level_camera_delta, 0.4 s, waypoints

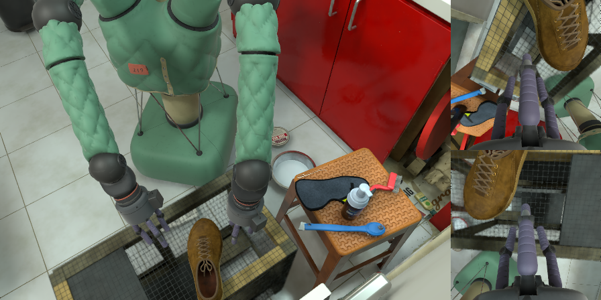R -212 868 317, 33 88 -35, -41 -20 -89, 48. L -6 865 330, -12 98 -13, -99 -14 -8, 48. Camera 1451, -4 83 56, 100 5 0

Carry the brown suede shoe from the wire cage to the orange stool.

R518533481487491503493 L494536484477516507501
